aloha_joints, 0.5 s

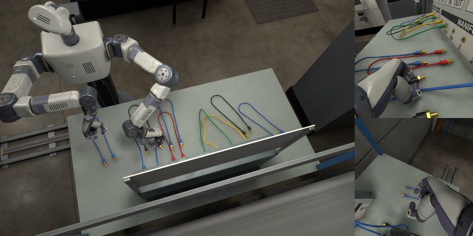R joints 114 11 -92 99 -91 99 1, 517 34 214, 39 43 -81, 13 -90 -41, 14, tips 17 27 106, 18 68 108, 6 44 75, -10 40 66, -21 39 60. L joints 104 34 -129 103 -112 93 6, 566 300 -3, 44 12 -89, 29 -96 1, 6, tips 19 -30 107, 18 -58 108, 6 -43 74, -10 -40 66, -21 -39 59. Torso joints 652. Base. Camera 980 251 1350, -37 13 -92, 27 96 2
[1.823, 0.601, -2.249, 1.790, -1.952, 1.627, 0.097, 0.06, 0.019, -0.030, 0.107, 0.018, -0.058, 0.108, 0.006, -0.043, 0.074, -0.010, -0.040, 0.066, -0.021, -0.039, 0.059, 1.989, 0.195, -1.614, 1.731, -1.583, 1.735, 0.016, 0.15, 0.017, 0.027, 0.106, 0.018, 0.068, 0.108, 0.006, 0.044, 0.075, -0.010, 0.040, 0.066, -0.021, 0.039, 0.060, 0.652, 0.000, 0.000, 0.000]

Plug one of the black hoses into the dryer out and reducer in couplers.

[1.821, 0.600, -2.252, 1.790, -1.953, 1.628, 0.096, 0.00, 0.021, -0.055, 0.092, 0.024, -0.036, 0.093, 0.007, -0.043, 0.070, -0.010, -0.040, 0.062, -0.021, -0.039, 0.056, 1.990, 0.194, -1.614, 1.730, -1.583, 1.735, 0.016, 0.15, 0.017, 0.027, 0.106, 0.017, 0.068, 0.109, 0.005, 0.044, 0.074, -0.010, 0.040, 0.066, -0.021, 0.039, 0.059, 0.652, 0.000, 0.000, 0.000]
